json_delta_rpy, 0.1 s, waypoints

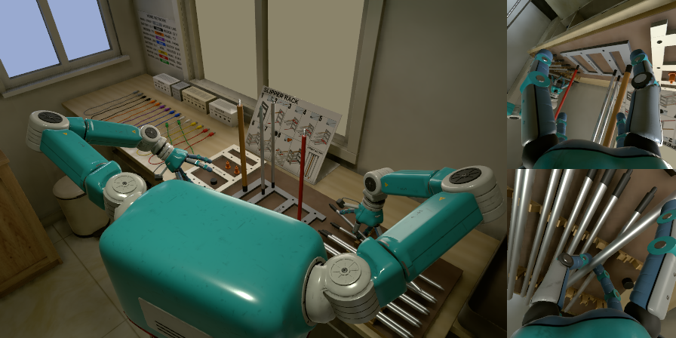R 451 -228 98, -6 8 -100, 84 -53 -9, 4, tips 0 -8 122, 98 0 107, 0 9 122, -98 0 107. L 377 321 192, 23 -72 -66, 9 69 -72, 126, tips 0 73 123, 73 0 123, 0 -73 123, -73 0 123. Base. Camera -363 -321 946, 69 40 -61, 48 -88 -3

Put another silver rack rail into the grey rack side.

{"right": {"position": {"x": -2.7, "y": 17.3, "z": 8.6}, "rotation": {"roll": 2.8, "pitch": 3.2, "yaw": -10.0}, "grip": 0.00, "thumb": {"thumb_x": 0.0, "thumb_y": 25.0, "thumb_z": -19.9}, "index": {"index_x": -5.5, "index_y": 0.0, "index_z": 4.7}, "middle": {"middle_x": 0.0, "middle_y": -34.4, "middle_z": -32.1}, "ring": {"ring_x": 5.5, "ring_y": 0.0, "ring_z": 4.7}}, "left": {"position": {"x": 0.4, "y": 0.1, "z": 0.5}, "rotation": {"roll": 0.1, "pitch": 0.0, "yaw": -0.1}, "thumb": {"thumb_x": 0.0, "thumb_y": -0.1, "thumb_z": 0.0}, "index": {"index_x": -0.7, "index_y": 0.0, "index_z": -0.2}, "middle": {"middle_x": 0.0, "middle_y": -0.4, "middle_z": -0.3}, "ring": {"ring_x": 0.7, "ring_y": 0.0, "ring_z": -0.3}}, "base": {"forward": 0.0, "left": -0.1, "turn_left": 0.1}}
